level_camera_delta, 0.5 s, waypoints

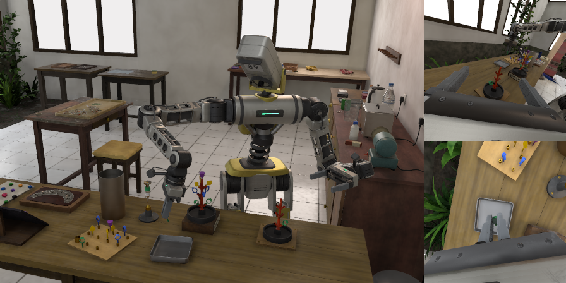R -150 701 1240, -26 96 -6, -25 -1 97, 10. L 433 632 1372, -90 9 -43, -43 0 90, 110. Base. Camera 1649, 1 33 94, 100 -2 0

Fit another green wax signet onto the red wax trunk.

R691497522507499473497 L500500500 B500500500
